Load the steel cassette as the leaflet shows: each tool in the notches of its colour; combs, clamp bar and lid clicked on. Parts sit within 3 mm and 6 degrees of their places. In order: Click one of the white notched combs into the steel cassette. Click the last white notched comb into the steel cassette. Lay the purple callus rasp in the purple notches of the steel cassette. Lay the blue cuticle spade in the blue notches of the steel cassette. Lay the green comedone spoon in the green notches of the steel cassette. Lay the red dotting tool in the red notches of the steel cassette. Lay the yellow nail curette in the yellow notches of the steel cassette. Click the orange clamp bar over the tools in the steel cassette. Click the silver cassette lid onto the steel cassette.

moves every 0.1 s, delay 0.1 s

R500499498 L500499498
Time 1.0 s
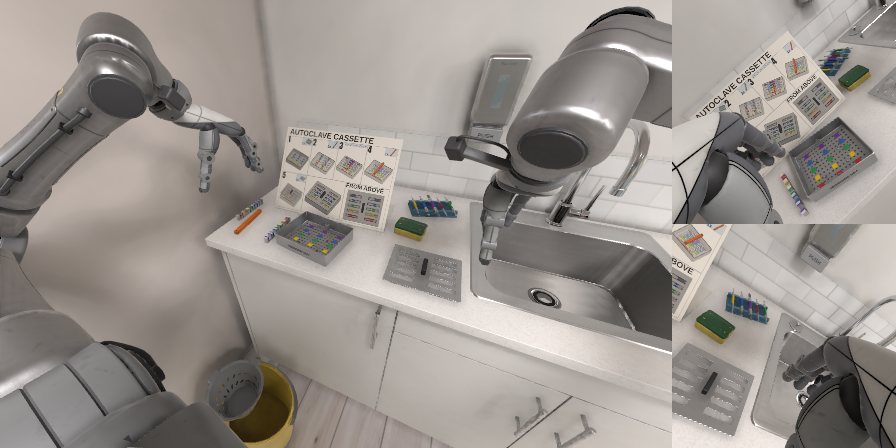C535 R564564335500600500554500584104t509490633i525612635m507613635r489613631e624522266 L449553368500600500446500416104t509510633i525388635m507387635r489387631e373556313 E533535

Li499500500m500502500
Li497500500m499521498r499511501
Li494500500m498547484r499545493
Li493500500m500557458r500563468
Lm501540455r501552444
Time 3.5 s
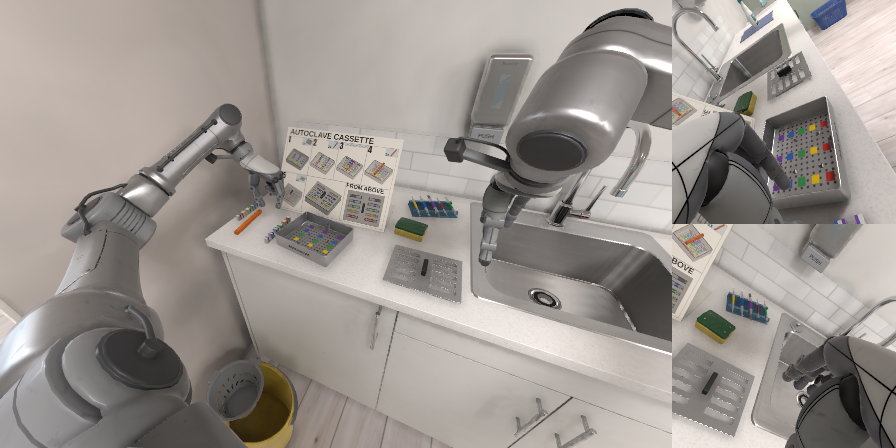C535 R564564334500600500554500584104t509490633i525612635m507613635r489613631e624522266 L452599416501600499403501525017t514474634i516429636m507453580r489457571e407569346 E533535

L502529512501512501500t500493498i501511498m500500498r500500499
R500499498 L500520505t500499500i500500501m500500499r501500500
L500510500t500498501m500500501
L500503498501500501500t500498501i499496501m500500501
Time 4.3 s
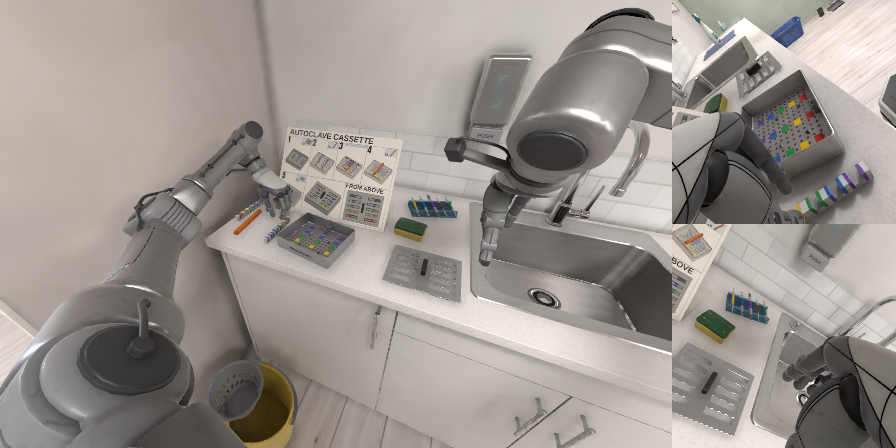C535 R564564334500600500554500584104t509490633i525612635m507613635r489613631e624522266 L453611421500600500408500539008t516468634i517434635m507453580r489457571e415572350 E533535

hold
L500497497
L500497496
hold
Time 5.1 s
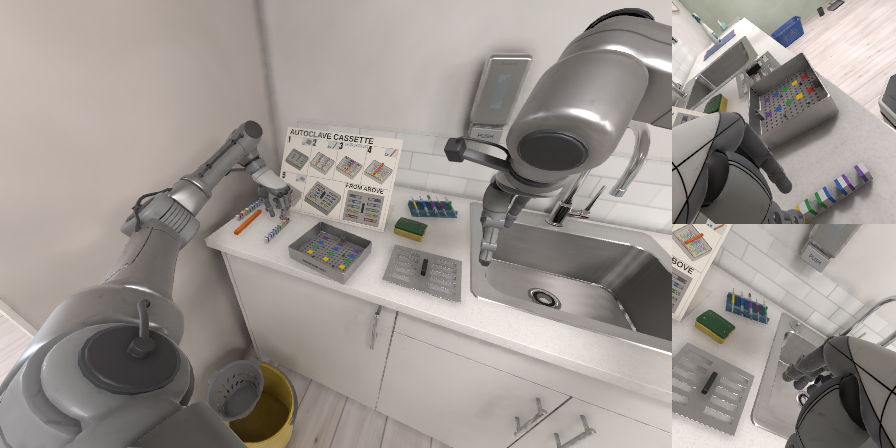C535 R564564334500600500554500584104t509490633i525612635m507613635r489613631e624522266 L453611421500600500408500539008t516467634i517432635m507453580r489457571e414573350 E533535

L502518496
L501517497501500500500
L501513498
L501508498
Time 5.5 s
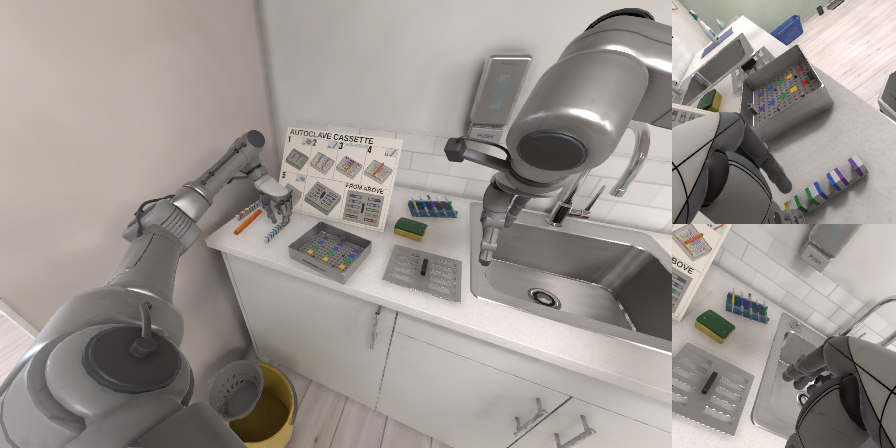C535 R564564334500600500554500584104t509490633i525612635m507613635r489613631e624522266 L453619420500600500408500539008t516467634i517432635m507453580r489457571e414577349 E533535

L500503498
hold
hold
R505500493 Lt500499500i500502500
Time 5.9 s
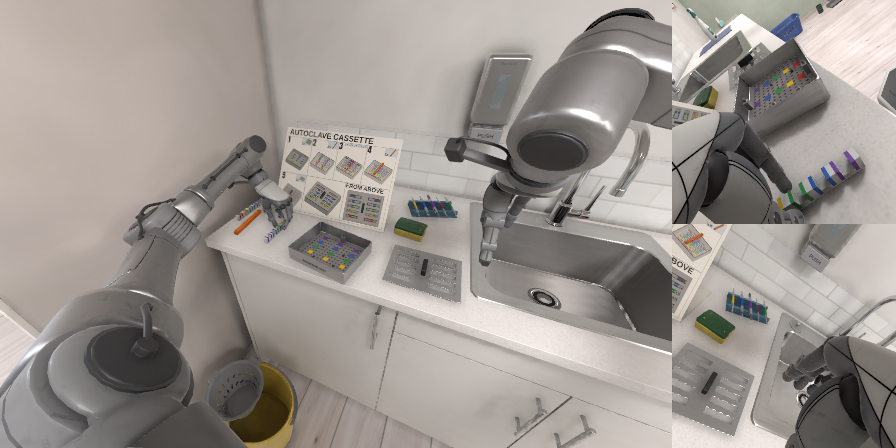C535 R564564334500600500554500584104t509490633i525612635m507613635r489613631e624522266 L453620420500600500408500539008t516467634i517432635m507453580r489457571e414577349 E533535

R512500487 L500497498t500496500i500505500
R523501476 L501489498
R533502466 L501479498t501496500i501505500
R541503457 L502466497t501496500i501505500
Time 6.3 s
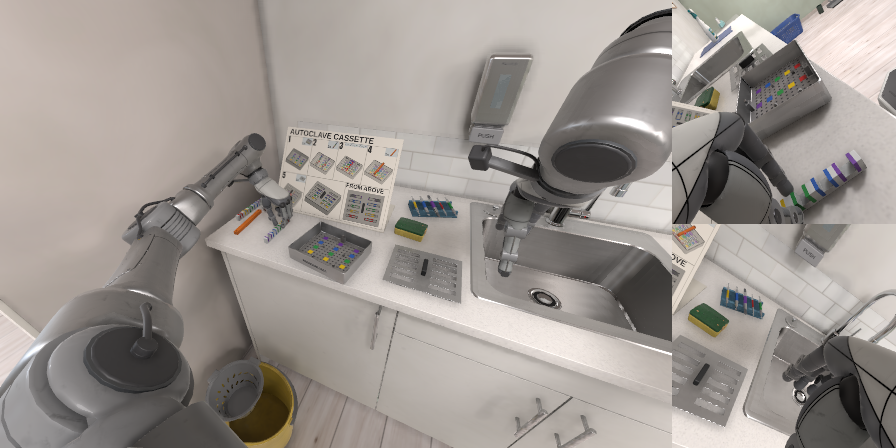C535 R573565326500600500554500584104t509490633i525612635m507613635r489613631e632523256 L453617420500600500408500538002t516464634i517437636m507453580r489457571e414575349 E533535

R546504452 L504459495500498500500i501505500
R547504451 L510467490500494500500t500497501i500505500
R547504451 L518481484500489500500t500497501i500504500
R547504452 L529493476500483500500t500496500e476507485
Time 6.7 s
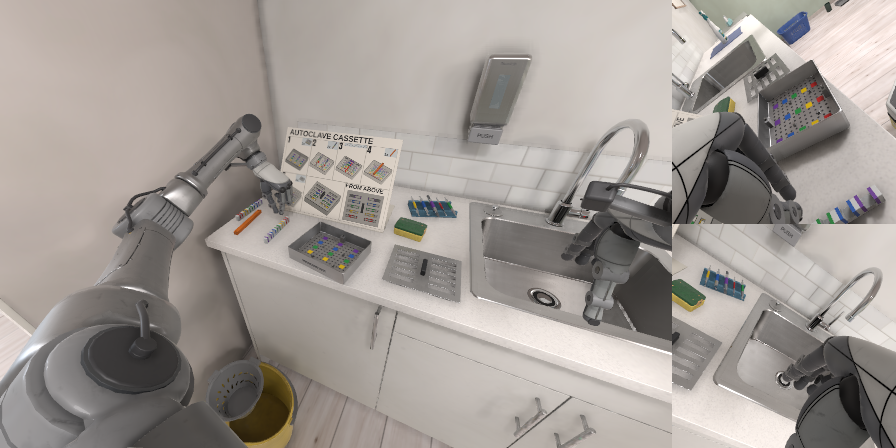C535 R592567307500600501554500584104t509490633i525612635m507613635r489613631e646526230 L457604417499600501405499531000t517460635i518443636m507453580r489457571e410572348 E533535

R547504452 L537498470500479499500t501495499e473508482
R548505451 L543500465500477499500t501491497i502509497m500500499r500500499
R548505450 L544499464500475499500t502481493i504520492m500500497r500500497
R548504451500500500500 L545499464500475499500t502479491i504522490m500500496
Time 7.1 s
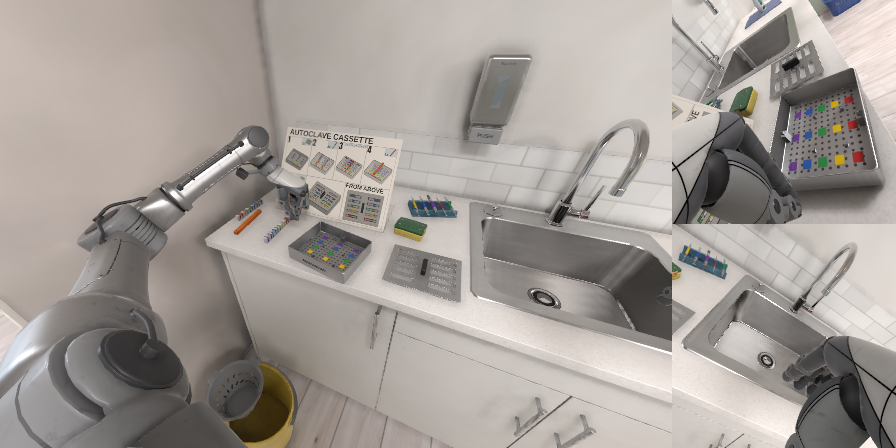C535 R612569288500600500554500584104t509490633i525612635m507613635r489613631e649528195 L474603405498600500400498499000t517457634i518446635m507453579r489457570e399574340 E533535

R547504452 L545499464500475498500t501494498i501504499r500500497
R547504452 L545500464500475498500t501497499i501500500m500500497r500500497
R546505453 L544500465500475498500t501496499i501502499m500500497r500500497
R543504456 L544500465500476498500m500500497r500499498
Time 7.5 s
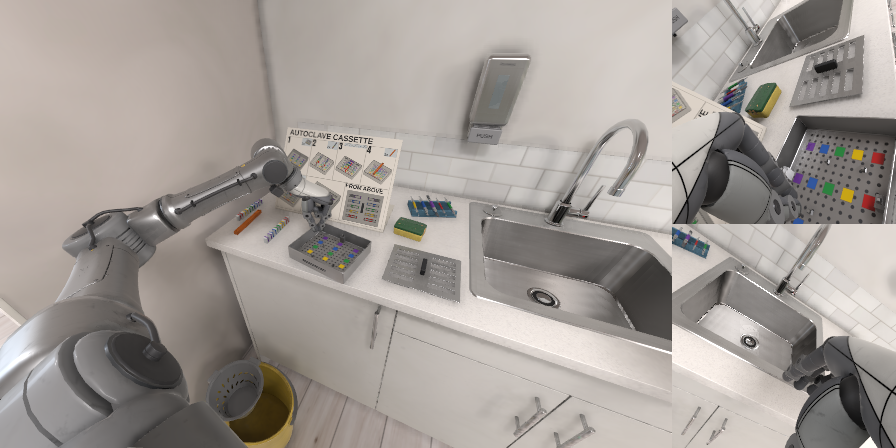C535 R632571269500600500553500585104t509490633i525612635m506613635r489613631e638523162 L493603391499600500407499463000t517457634i519444636m507453575r489457566e398576339 E533535

R537503462 L544500465500476499500
R527502472 L545501465500475499500e536524517
R517501483 L545500466500475499500e547525520
R508501492 L544500466500475500500m500500501e555524521
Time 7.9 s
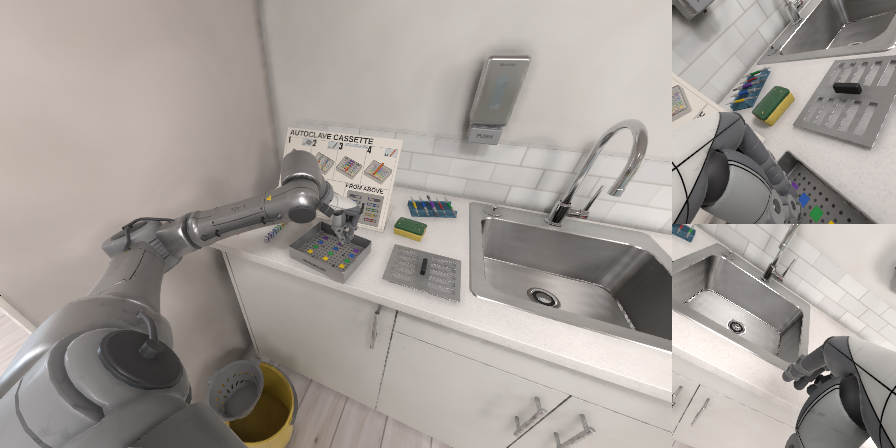C535 R644572257500600500553500585104t509490633i525612635m506613635r489613631e626517149 L512603377500600499426499433000t517457634i519444636m507453573r489456565e411585346 E533535

L543499466501475500500
L543499465501476500500
R498498499 L544498465500476500500t500497499e571498520
L544499465499475500500e570480521
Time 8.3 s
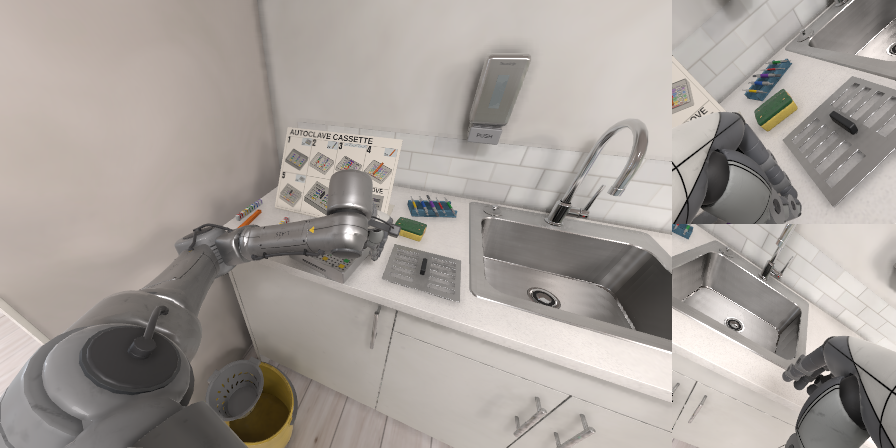C535 R645573256500600500554500584104t509490633i525612635m506613635r489613631e625517148 L530603363500600500454500411000t517457634i519444636m507453574r489456565e438590354 E533535

L543500465499475501500e569464520
L543500465499476501500i500503499e569441518
L543498466500476500500e568424513
L542498467500475500500e571426502
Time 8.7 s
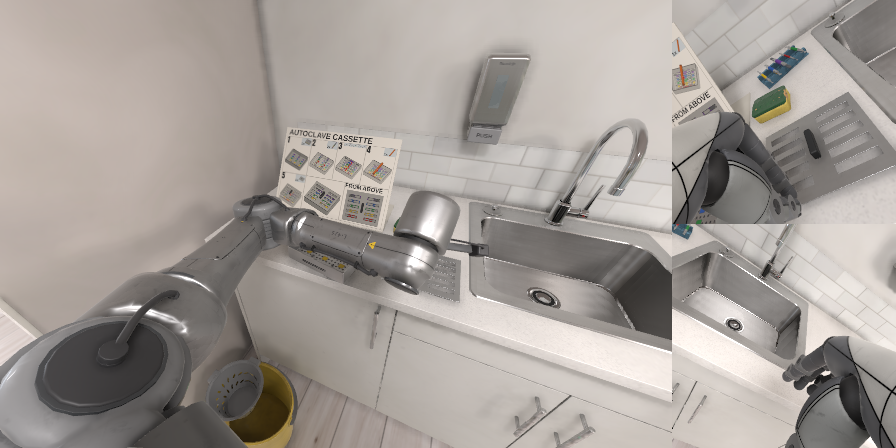C535 R645573256500600500554500584104t509490633i525612635m506613635r489613631e625517148 L549604349500600500488500401000t517457634i518444636m507453574r489456565e467568362 E533535

L541498467499475500500t501497498e573439490
L538498469499477500500e567450482
L534498472500480499500e559458477
Re503504501 L524498480500485499500e542467480
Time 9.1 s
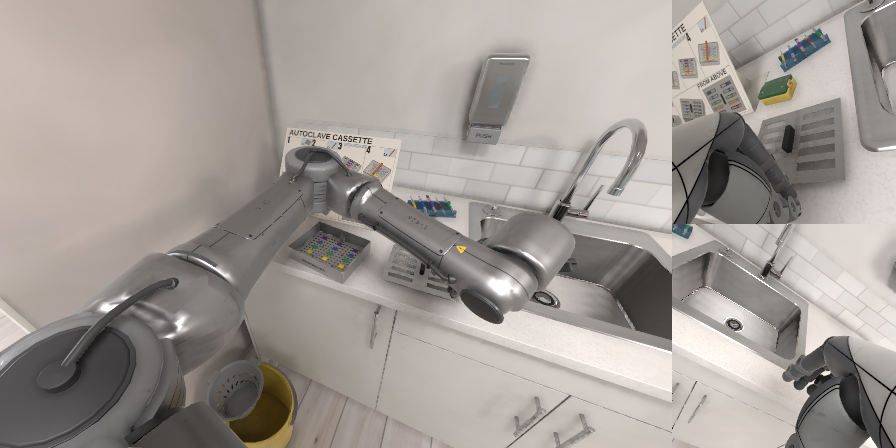C535 R645573256500600500554500584104t509490633i525612635m506613635r489613631e625517148 L565604336499600500521501402000t517457633i518444636m507453574r489456565e495546356 E533535

L514498487499491499500e524476486
L505499494499496499500e512488492
hold
hold
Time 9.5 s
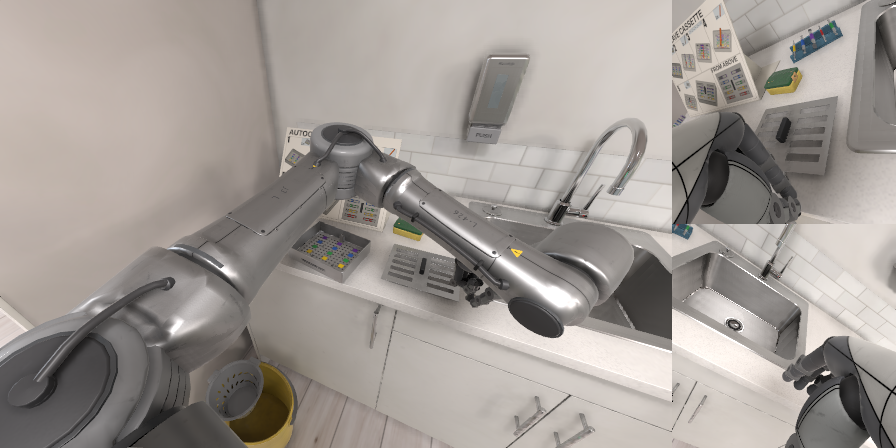C535 R644572256500600500554500584104t509490633i525612635m506613635r489613631e625517148 L570603333500600500530500405000t517457633i518444636m507453574r489456565e502539352 E533535

hold
L499499499
hold
R498499499
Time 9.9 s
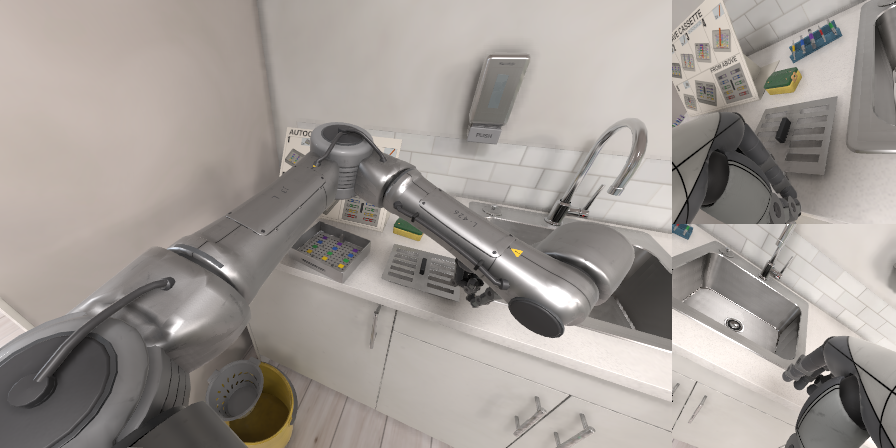C535 R645573256500600500554500584104t509490633i525612635m506613635r489613631e625517148 L570603333500600500530500405000t517457633i518444636m507453574r489456565e501539352 E533535

R497498499 L498499501
hold
hold
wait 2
B503500506
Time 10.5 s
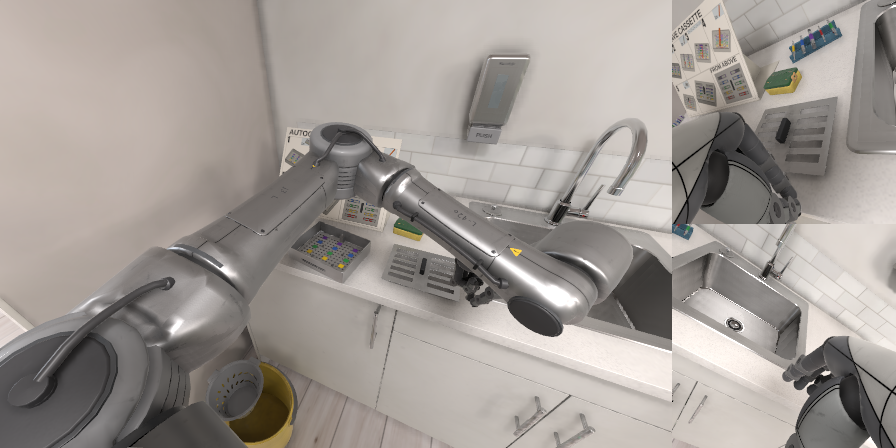C535 R644572256500600500554500584104t509490633i525612635m506613635r489613631e625517148 L570603333500600500530500404000t517457633i518444636m507453574r489456565e501539352 E533535

B507500518
B513501531
B518502543
B523502553
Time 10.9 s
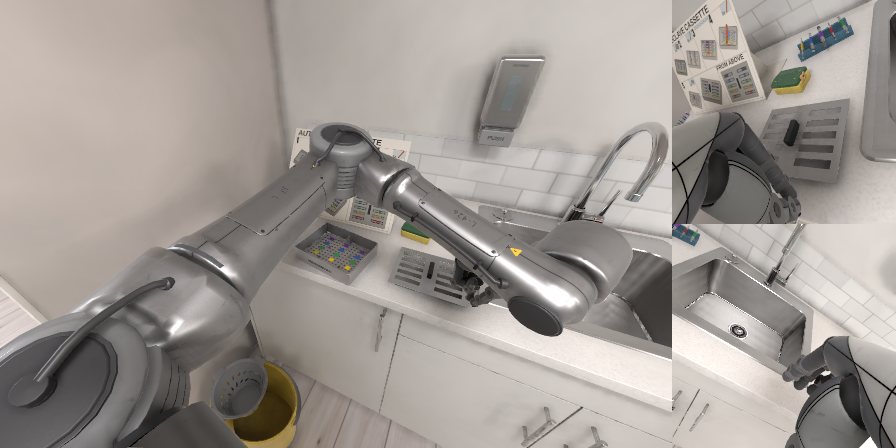C535 R644572257500600501554500584104t509490633i525612635m506613635r489613631e627518153 L570603334500600500530500404000t517457633i518444636m507453574r489456565e499539354 E533535

L498500501 B526502563
L498499499500500500500 B529503570
B531504576
B533504578
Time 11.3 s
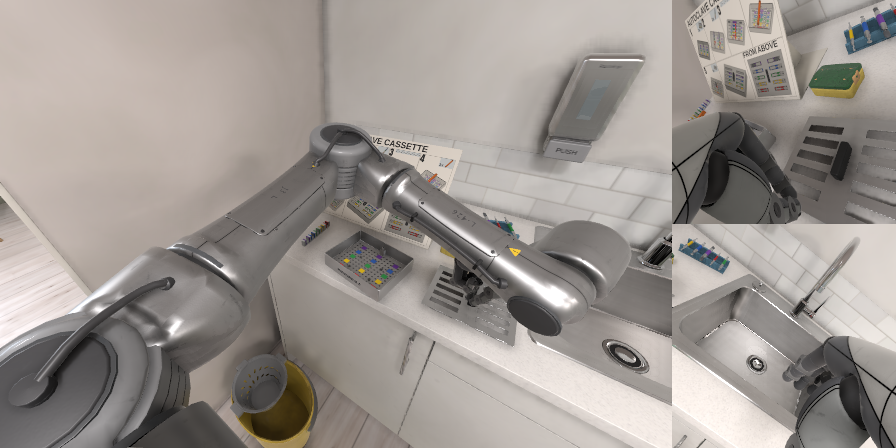C535 R644572256500600500554500584104t509490633i525612635m506613635r489613631e628517153 L569603334500600500530500405000t517457633i518444636m507453574r489456565e498539354 E533535

B533504580
B532504578
B531504574
B529503568
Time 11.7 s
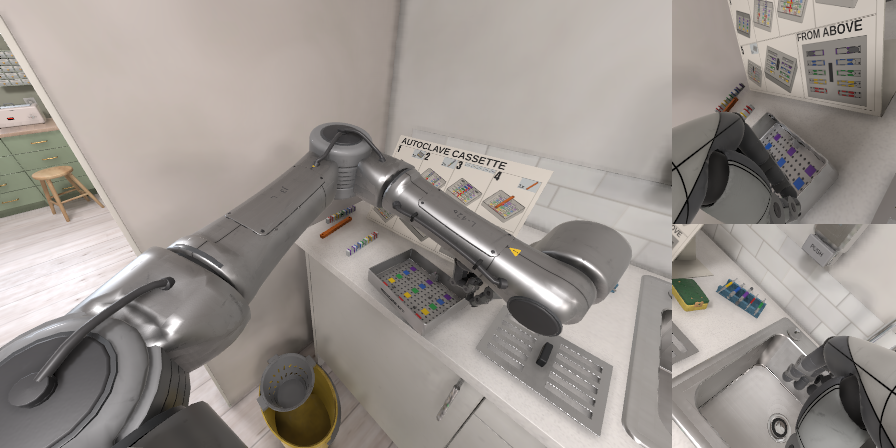C535 R644572256500600500554500584104t509490633i525612635m506613635r489613631e627517152 L569603333500600500530500405000t517457633i518444636m507453574r489456565e498539353 E533535

B525502560
B520502551
B516502539
B511501526
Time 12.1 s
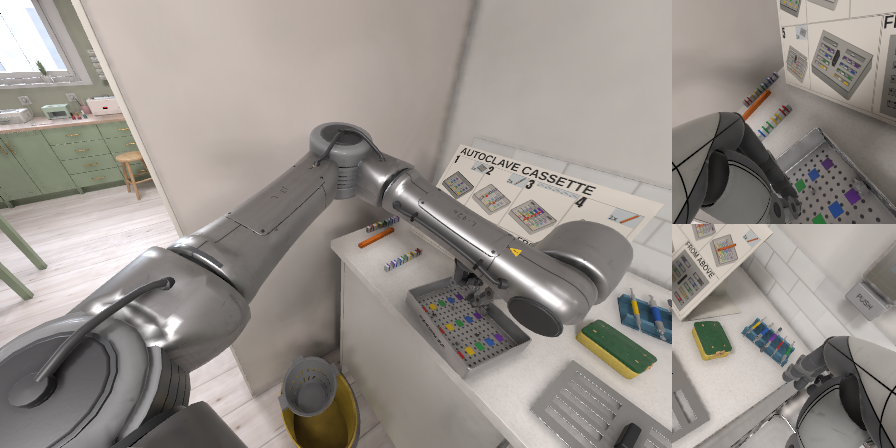C535 R644572256500600500554500584104t509490633i525612635m506613635r489613631e625517149 L569603333500600500530500404000t517457633i518444636m507453574r489456565e500539352 E533535

B506500514
hold
hold
hold
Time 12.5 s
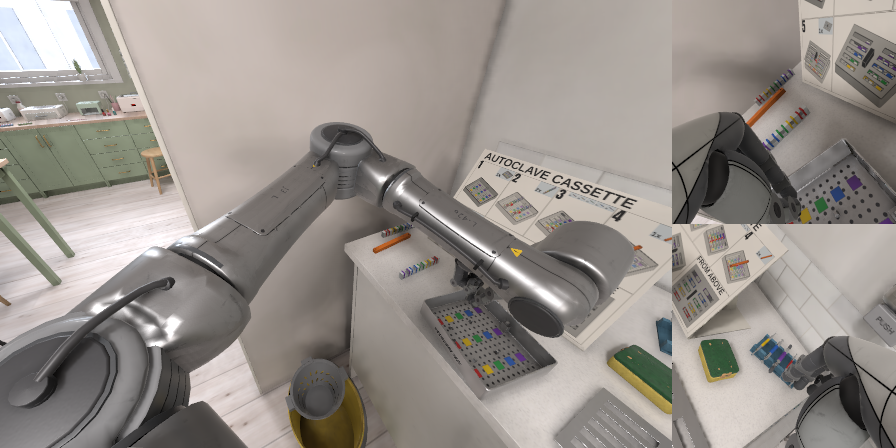C535 R644572256500600500554500584104t509490633i525612635m506613635r489613631e625517147 L569603333500600500530500404000t517457633i518444636m507453574r489456565e501539352 E533535

hold
hold
hold
hold
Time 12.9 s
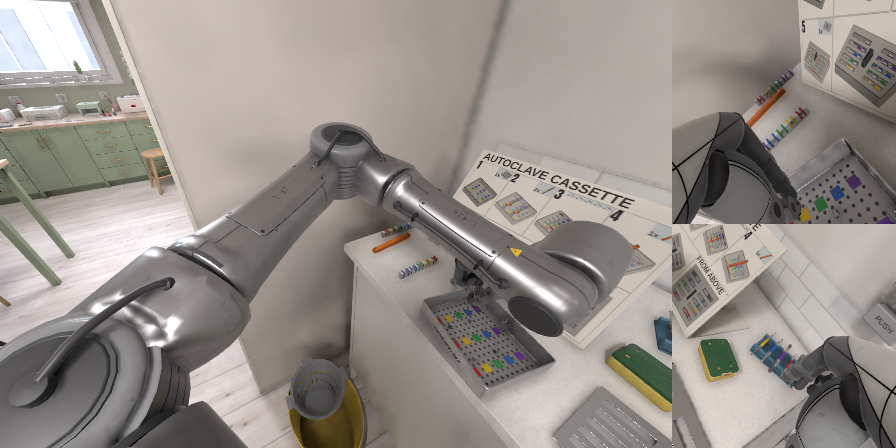C535 R644572256500600500554500584104t509490633i525612635m506613635r489613631e625517148 L570603333500600500530500404000t517457633i518444636m507453574r489456565e501539352 E533535

hold
E489501
E464504
E429508
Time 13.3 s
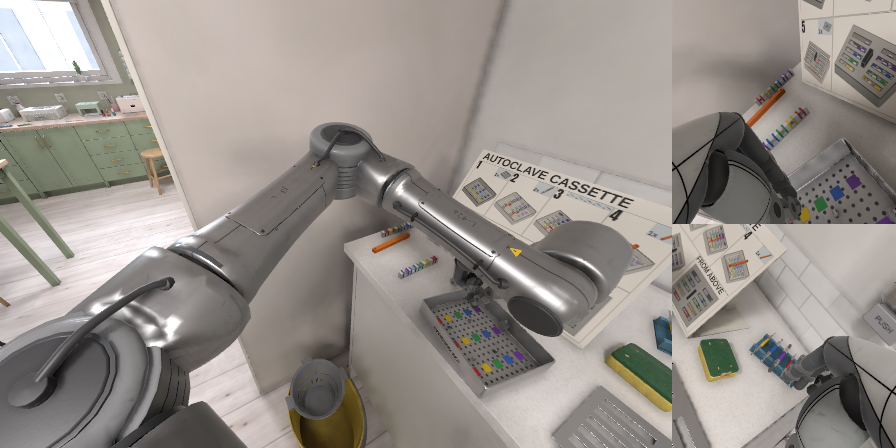C535 R644572259500600500552500585104t509490633i525612635m506613635r489613631e627517150 L567603335500600500531500405000t517457633i518444636m507453574r489456565e499539352 E532535

E396512
E373515
E365516
E373515
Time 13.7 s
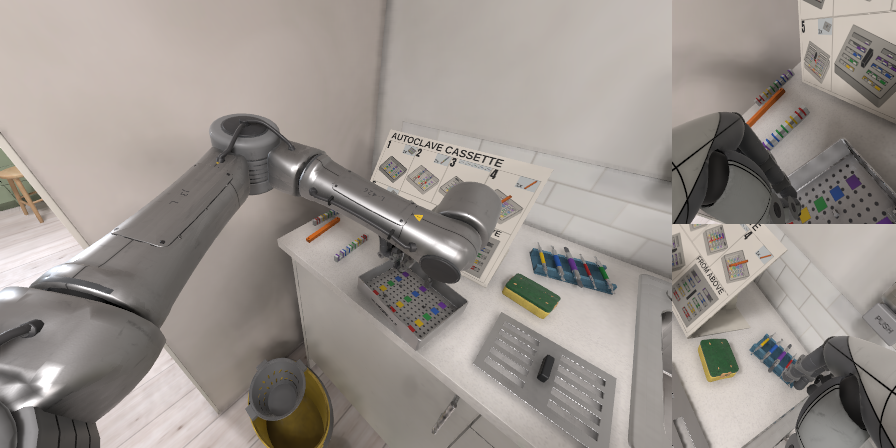C538 R619571314500600500512500599104t509490633i525612635m506613635r489613631e648516208 L518602352500600500568500426000t517457633i518444636m507453574r489456565e448538340 E508538

E397512
E433508
hold
hold
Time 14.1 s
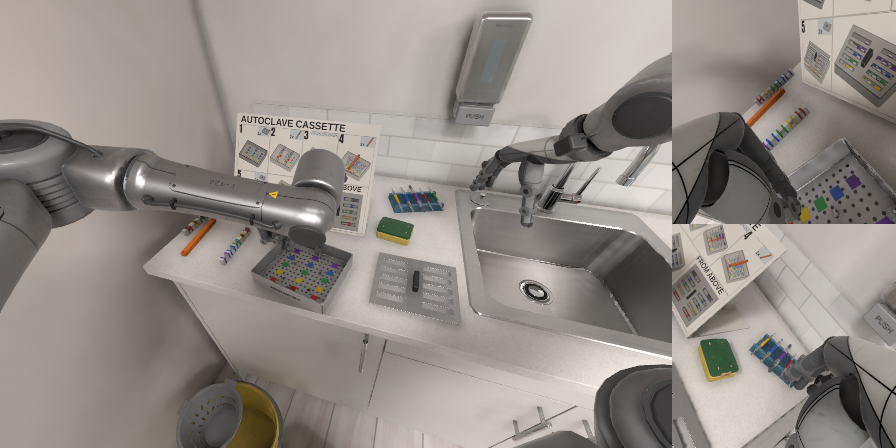C541 R574570354500600500471500596104t509490633i525612635m506613635r489613631e643515269 L466601348500600500592500460000t517457633i518444636m507453574r489456565e408537309 E484540

hold
hold
Li501504499
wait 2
L499503498i500503499
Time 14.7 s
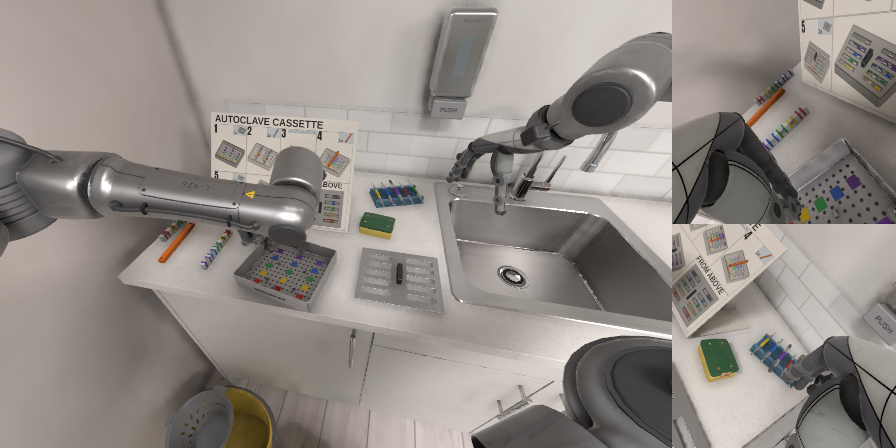C541 R570570356500600500468500595104t509490633i525612635m506613635r489613631e642515273 L463601347500600500593500463000t517457633i519444636m507453574r489456565e405536306 E482541

L498508498e501497500
L498512498e504496501
L498511499e504496501
L499507499e503499501
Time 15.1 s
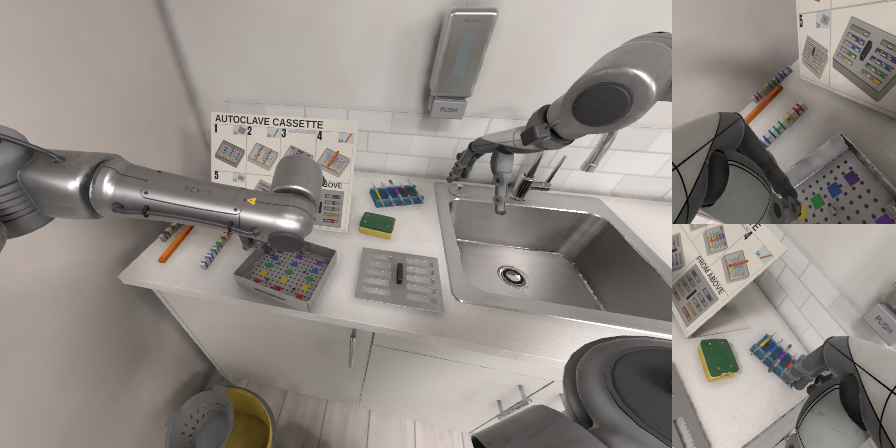C541 R570570356500600500468500595104t509490633i525612635m506613635r489613631e642515273 L462605347500600500593500463000t517457633i519444636m507453574r489456565e406535306 E482541

hold
hold
L499499498
hold
hold
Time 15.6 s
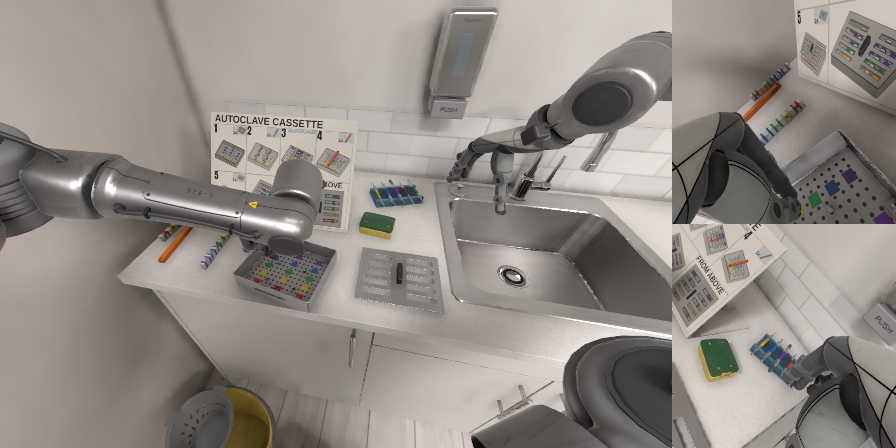C541 R570570356500600500468500595104t509490633i525612635m506613635r489613631e642515273 L462606347500600500593500463000t517457633i519444636m507453574r489456565e406535306 E482541

L498499499
hold
hold
hold
L493493501500499500500t500498499i500502499r500500501e498487497
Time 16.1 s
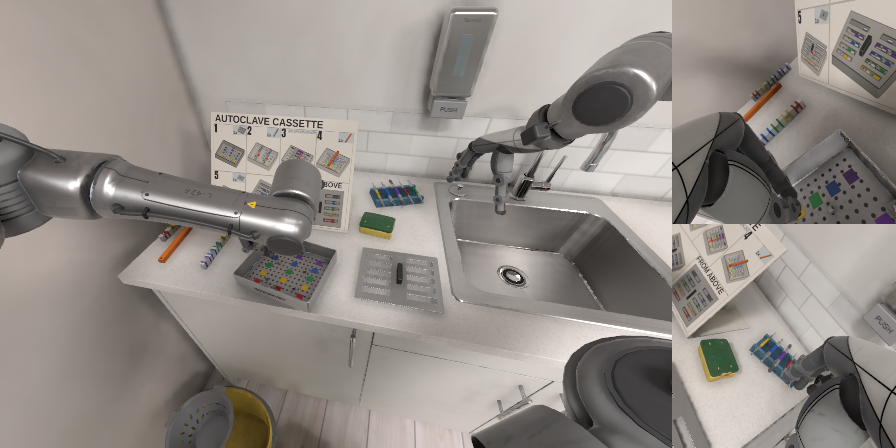C541 R570570356500600500468500595104t509490633i525612635m506613635r489613631e642515273 L462606347500600500593500463000t517457633i519444636m507453574r489456565e406535306 E482541

L486486505t500503500i500496500m500500502r500500502e498474494
L473485512500498500500t499509501i499489501m500500505r500501505e493466489
L461490518500498500500t498511501i498485501m500500506r500501505e485477487
L450494524500497500500i498490500e476493486
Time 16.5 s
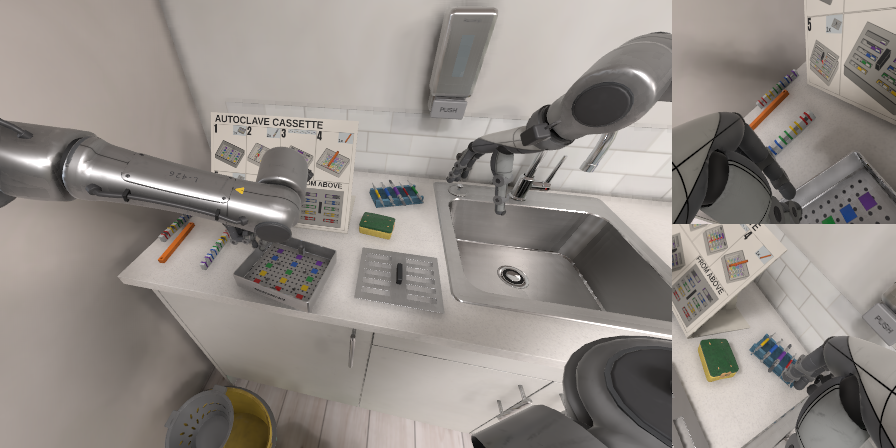C541 R570570356500600500468500595104t509490633i525612635m506613635r489613631e642515273 L452602352500600500594500465005t516465634i518435636m507453579r489457570e402524302 E482541

L444498528501497500500e473502486
L442499529501497500500t500501500e476504487
L441499528501496500500t500499500e478506488
L442499528501496500500i500499500e482507490
